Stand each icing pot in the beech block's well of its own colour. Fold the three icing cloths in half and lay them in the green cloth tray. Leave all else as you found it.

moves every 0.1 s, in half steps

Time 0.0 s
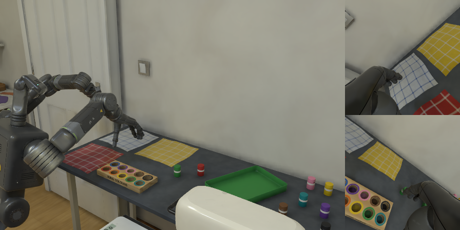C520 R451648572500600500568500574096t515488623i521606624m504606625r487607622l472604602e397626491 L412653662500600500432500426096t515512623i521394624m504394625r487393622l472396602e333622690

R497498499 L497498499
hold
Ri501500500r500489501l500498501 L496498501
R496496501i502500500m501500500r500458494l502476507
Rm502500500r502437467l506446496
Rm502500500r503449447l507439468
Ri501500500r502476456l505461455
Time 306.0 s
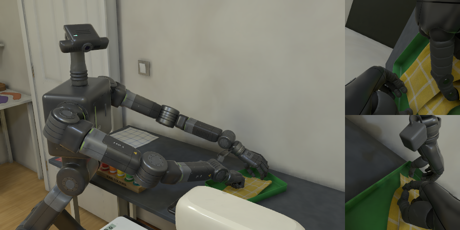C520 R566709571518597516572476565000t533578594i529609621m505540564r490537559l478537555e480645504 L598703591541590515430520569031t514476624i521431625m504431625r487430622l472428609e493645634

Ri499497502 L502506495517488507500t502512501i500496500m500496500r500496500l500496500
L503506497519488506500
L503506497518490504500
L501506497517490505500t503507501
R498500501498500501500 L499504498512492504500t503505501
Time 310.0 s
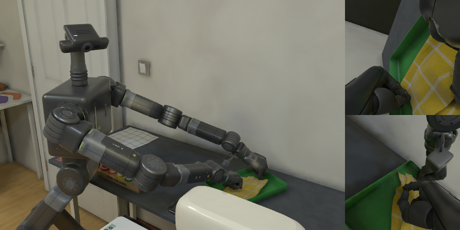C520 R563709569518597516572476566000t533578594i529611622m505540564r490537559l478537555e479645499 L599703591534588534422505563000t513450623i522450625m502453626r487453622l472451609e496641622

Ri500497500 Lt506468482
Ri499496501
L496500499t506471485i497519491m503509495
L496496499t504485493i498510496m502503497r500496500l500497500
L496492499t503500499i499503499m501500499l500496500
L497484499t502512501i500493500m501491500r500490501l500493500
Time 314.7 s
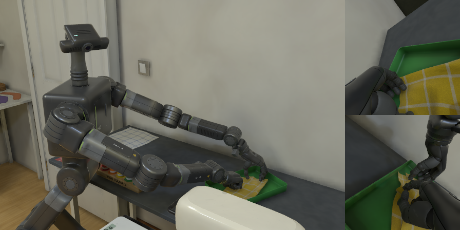C520 R563709569518597516572476566000t533578594i529609621m505540564r490537559l478537555e479645499 L593703589504600505403503523041t514481624i521425626m504425625r487424622l473423609e496641623

hold
hold
Ri500498501 L497498499
R497502499 Lt501501500
hold
hold
R497500499
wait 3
L498500501
L498504501t501500500
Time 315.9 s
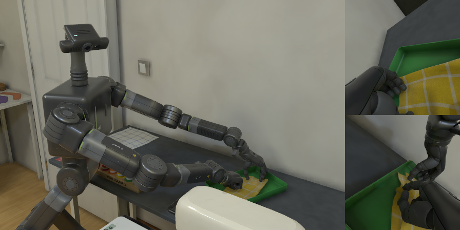C520 R563709569518597516572476566000t533578594i529610621m505540564r490537559l478537555e479645499 L593704589504600505403503523042t515482624i521425626m504425625r487424622l473423609e496641622

L497506499
hold
L498508501
R498502501
Ri499497501 Lt502498501
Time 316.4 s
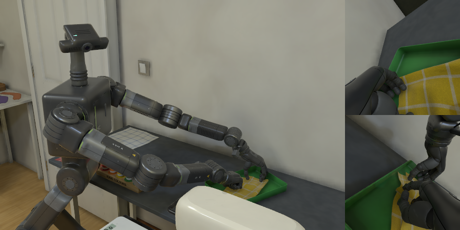C520 R563709569518597516572476566000t533578594i529610621m505540564r490537559l478537555e479645500 L593704588504600505403503524043t514483624i521425625m504425625r487424622l473423609e497640621

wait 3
L496508501t502497500
hold
Lt501493500i500505500m500505500r500505500l500505500
hold
Li500506500m500505500r500505500l500505500
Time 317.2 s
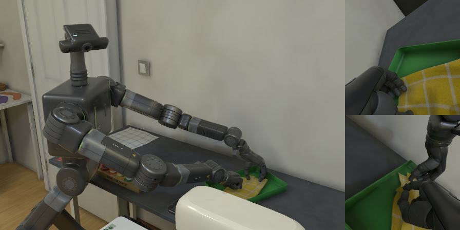C520 R563709569518597516572476566000t533578594i528610621m505540564r490537559l478537555e479645500 L593703588504600505403503524035t514479625i521429626m504429625r487429622l473427609e497640621

Ri500498500 L497508503t501493500i500506500m500505500r500505500l500505500
Lt501493500i500506500m500505500r500505500l500505500
R497500499 Li500506500m500505500r500505500l500505500
Ri500497501 Lt501493499i500506500m500506500r500505500l500505500
Lt501492499i500506500m500505500r500505500l500505500
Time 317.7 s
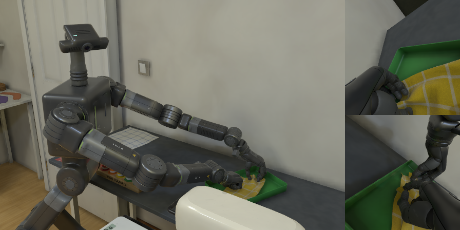C520 R563709569518597516572476566000t533578594i528611620m505540564r490537559l478537555e479645500 L593704588504600505403503524020t514473625i521438626m504437626r487436622l473434609e497641621

R498502501i501496502 Li500506500m500506500r500506500l500505500
Li500506500m500506500r500506500l500505500
R497500499 Lt500494500i500507500m500506500r500506500l500505500
Ri500495502 Li500507500m500506500r500506500l500505500
L495510504t500494500i500508499m500506500r500506500l500505500
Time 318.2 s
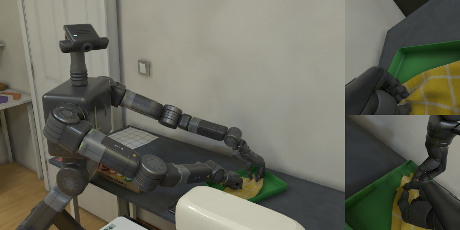C520 R563709569518597516572476566000t533578594i529611621m505540564r490537559l478537555e479645500 L594703588505600505403503523006t515467625i521445627m504446626r487445622l472442609e497641621

Lt500493500i500509498m500506500r500506500l500505500
R497502499i500494502 Lt500497499m500507499r500506500l500505500
Lt501490497i499506498m500504498r500505500l500507500
L496508506t503476491i498513494m501507496
Ri499494502 L496508506t505464484i497519491m501510495
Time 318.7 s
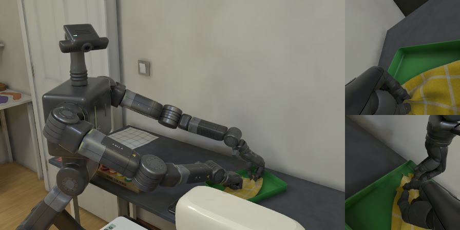C520 R563709569518597516572476566000t533578594i529611621m505540564r490537559l478537555e479645500 L593704588504600505403503524000t514465625i521450625m504450626r487453622l472451609e497641621

Lt506461481i497521490m501510495
Lm501510494
R497502499 L497508503t505462481
Ri499494503 Lm501509495
hold
hold
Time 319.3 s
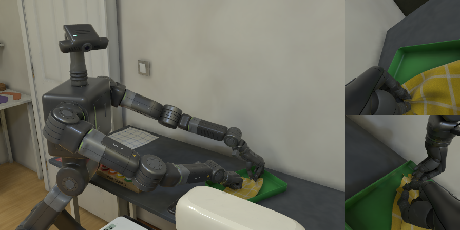C520 R563709569518597516572476566000t533578594i528610622m505540564r490537559l478537555e479645500 L593704588504600505403503523000t515464625i522450625m502453624r487453622l472451609e497641621

Ri500493502 Lt505462481
hold
R497502499
hold
hold
Ri500494501
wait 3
Ri500495502
hold
Ri500495502
Ri500496502
hold
L497504503
L497500503
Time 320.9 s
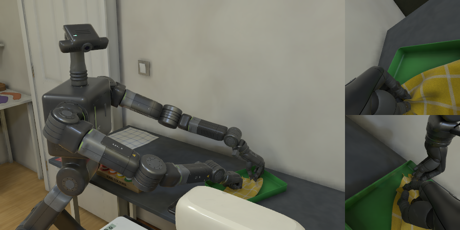C520 R563709569518597516572476566000t533578594i529609622m505540564r490537559l478537555e479645500 L593704588504600505403503523000t515463625i522450626m502452624r487453622l472451609e497641621

L497494503
L494488502
Ri499496501 L496480501500498500500
L497476499
L497474499
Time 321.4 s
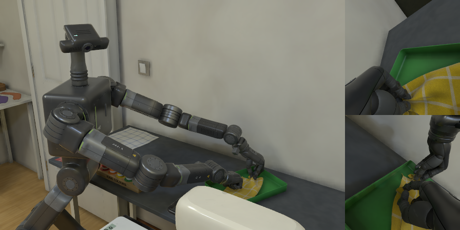C520 R563709569518597516572476566000t533578594i529609621m505540564r490537559l478537555e479645499 L593700588504600505403503523000t515463625i522450626m502453624r487453622l472451609e497641624

R497500499 L496478501
L496480499
L497486499
Ri500497501 L498490501502500499500
L498494501
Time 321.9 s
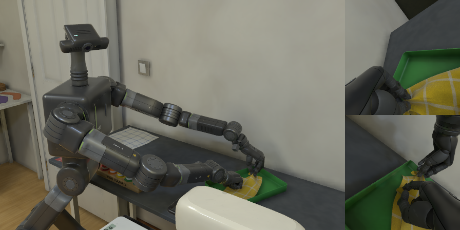C520 R563709569518597516572476566000t533578594i529609621m505540564r490537559l478537555e479645499 L593697588504600505403503523000t515463625i522450626m502453624r487453622l472451609e497640626

hold
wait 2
L497496499t504469486i497518491m502506497
L497496499497500499500t503476491i497515494m502504498
Lt502481493i498513495m502503499
Lt502484495i498512496m502503499
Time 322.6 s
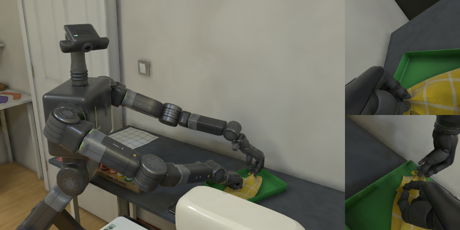C520 R563709569518597516572476566000t533578594i529610621m505540564r490537559l478537555e479645500 L593696588505600505403503523000t515463625i523449626m504451625r487453622l472451609e496640627

Ri500497502 Lt501486496i498510496m501503499
Lt501488496i498509497m500502499
L500494500t501489497i499509497
L500492500t501490497i498508497
L500490500t501491497
Ri500496501 L501490502
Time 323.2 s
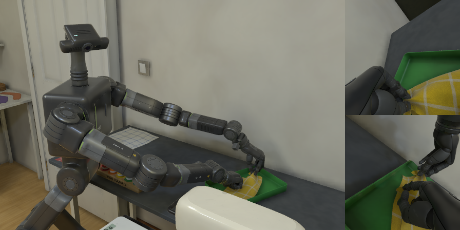C520 R563709569518597516572476566000t533578594i529611622m505540564r490537559l478537555e479645499 L593696588504600505403503523000t515463625i522449626m503451625r487453622l472451609e497640627

L501488502
Ri500495501 L501490502
L500488500t501491498i499507498
L500488500
L500488500
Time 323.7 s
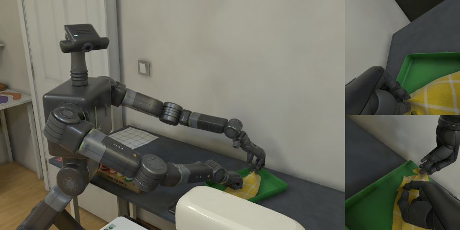C520 R564709569518597516572476566000t533578594i529610621m505540564r490537559l478537555e479645500 L594693589504600505403503523000t515464626i521450626m503452625r487453622l472451609e497639627

L501490502t501491497
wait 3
Ri499494502
Lm501501500
Lt500491498i500504499
Ri500494502 Lt500492498
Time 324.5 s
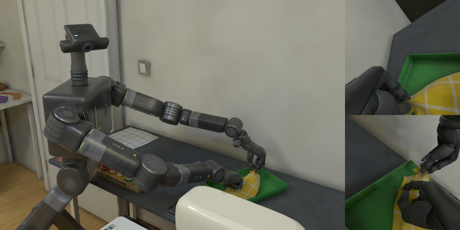C520 R564709569518597516572476566000t533578594i528610621m505540564r490537559l478537555e479645500 L594692589504600505403503522000t515465625i521450625m504452625r487453622l472451609e497639627

R495502498 Lm500500499
hold
R495500498 Lt500493498
Lm500501500
L497494499
R496502499i501494502 L497492499
L498490501
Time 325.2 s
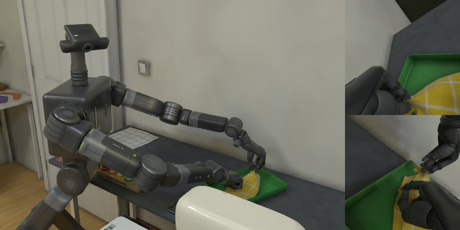C520 R564709569518597516572476566000t533578594i529610621m505540564r490537559l478537555e479645499 L594692589504600505403503523000t515465625i522450626m504451625r487453622l472451609e497638627

R496500499
Ri500493502 L498494501
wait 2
R495502498 L499496498
Ri500495502
hold
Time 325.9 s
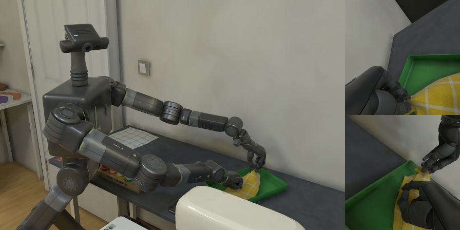C520 R563709569518597516572476566000t533578594i529610621m505540564r490537559l478537555e479645499 L594691589504600505403503523000t515465625i522450625m504451626r487453622l472451609e497638627

hold
R493492498
R490480497
R489466493499502503500
R487454492499502503500i500501500
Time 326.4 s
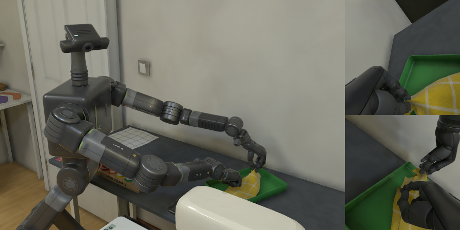C520 R562704568517597515572477565000t533578594i529605623m505540564r490537559l478537555e479644496 L594691589505600505403503523000t515464625i522450626m504451626r487453622l472451609e498638627

R486444486494504506500i500504499
R485442480490506514500i500505498
R487446475487508517500
R487452475487510517500
R488460479488508515500e513462495
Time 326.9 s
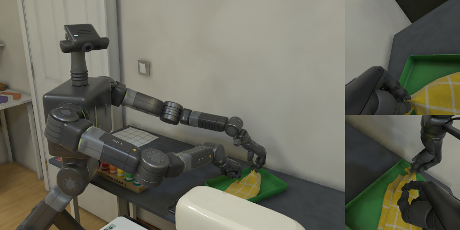C520 R558691562505600505579493561000t533578594i529610621m505540564r490537559l478537555e482635490 L594691589505600505403503522000t515464625i522450626m504451626r487453622l472451609e497638627

R490468484489506512500e513464502
R494478489493504509500e508478506
R496484495496502506500
R497492497
hold
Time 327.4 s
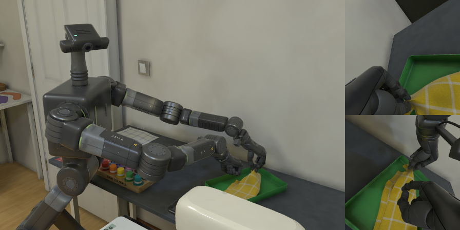C520 R557687560499600499580501560000t533578594i529610621m505540564r490537559l478537555e483629490 L594691589504600505403503523000t515464625i522450626m504451626r487453622l472451609e497638627

hold
hold
hold
R498498501
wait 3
Rt500499502i499500500
Rt499485515i497499501m500498511r500498504
Rt494456530i495498502m500510540r500496524l501496513
Rt488429529i494496503m499541557r497526557l500506539
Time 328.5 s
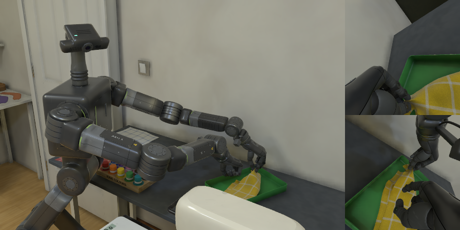C520 R557687560499600499580501560007t530552617i525609622m505541591r490532574l479533562e483629490 L594691589504600505403503523000t515464625i522450626m504451626r487453622l472451609e497638627

Rt487431515i495496502m499565546r497561558l496539552
Rt487449500i497497501m499556521r497572535l494571532
Rt492474495l496557510
Rm500511500l496532494
Rm500504500l499510495
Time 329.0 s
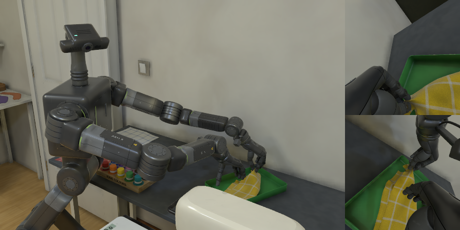C520 R557688560499600499580501560096t515489623i521606624m504605625r487606622l473601604e483630490 L594691589505600505403503522000t515464625i522450626m504451626r487453622l472451609e497638627

Rr500502499
Rt500499500
hold
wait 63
L497500499t500491498i499505498m500502499
L497504499500498500500t502481494i498511496m500504498
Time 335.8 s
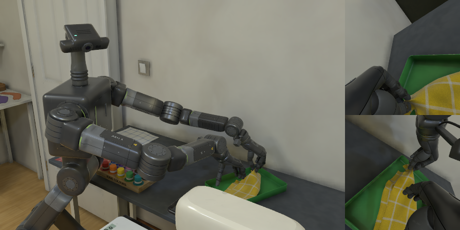C520 R557687560499600499580501560096t515488623i521606624m504606625r487607621l473602604e483629490 L594692589505600505403503522000t515464625i522450626m504451626r487453622l472451609e497638627

L499508496502496499500t503469487i497517492m501508496
L501512496501496497500t505462480i497522489m501510494
L502516493501494497500
L502520493501494497500t505463481
L502520493501494497500
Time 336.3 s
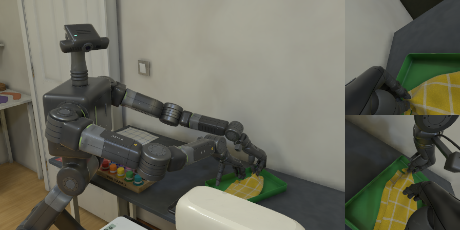C520 R557687560499600499580501560096t515488623i521606624m504606625r487607621l473602604e483629490 L595695588505600506402504519000t514461625i522449626m502452625r487453622l472451609e497639623

L502522493501492497500
L502518493501494497500m503509495
L501512496501496497500
L499506498
L497502499500498500500l500499500
